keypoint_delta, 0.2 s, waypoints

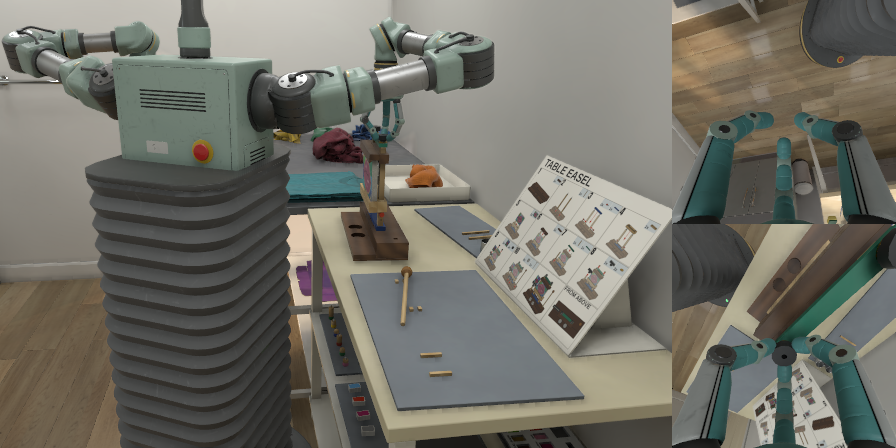R 125 268 1452, 0 100 0, 96 0 29, 23, tips 0 -19 145, 17 9 145, -17 11 145. L -521 289 1608, 0 100 0, 44 0 -90, 29, tips 0 22 147, 19 -11 147, -20 -11 147. Base. Camera 571, 1 33 94, 100 -2 0

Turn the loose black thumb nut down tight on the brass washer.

R499500499515500524485500478t500511495i484492492m514491492 L500500500502500496498500504t500500500i500500500m500500500 B500500500
